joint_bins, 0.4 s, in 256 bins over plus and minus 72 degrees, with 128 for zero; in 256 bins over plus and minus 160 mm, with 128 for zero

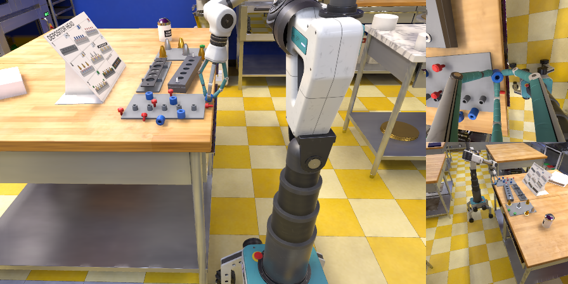R joints 46 119 -64 137 -93 56 65, 258 -412 927, 17 -2 -99, -76 64 -14, 23, tips 0 -17 199, 16 9 199, -16 10 199. Torso joints 361. Base. Camera 280 666 1438, -2 -83 -56, -100 4 -2

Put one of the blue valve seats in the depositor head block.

133 135 136 117 149 142 110 13 128 128 128 128 128 128 128 128 128 129 128 128 128
